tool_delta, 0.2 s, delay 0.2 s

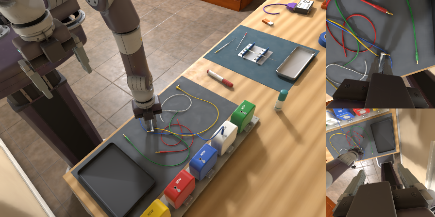R -263 341 388, 0 100 0, -72 0 -69, 94. L -128 700 506, 0 100 -1, -98 0 -18, 15. Camera 720, -9 77 63, 99 12 0

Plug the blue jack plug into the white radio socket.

R500500500500500500500 L500500510
